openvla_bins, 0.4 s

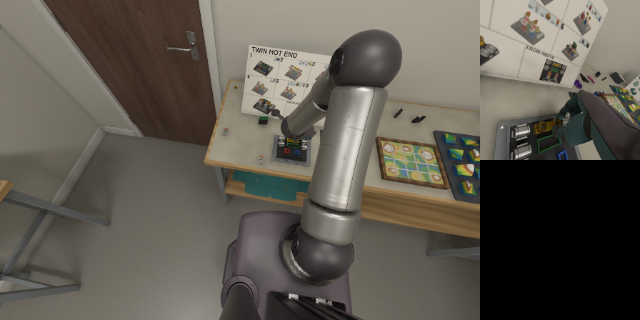R 259 -97 895, 3 44 90, 76 -59 27, 3, tips 15 35 124, 16 61 125, 7 45 63, -10 42 56, -22 42 51. Base. Camera 791, 0 -47 -88

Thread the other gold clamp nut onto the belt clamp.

128 128 128 128 128 128 27 125 111 132 126 145 132 128 128 128 128 127 128 128 128 128 128 128 128
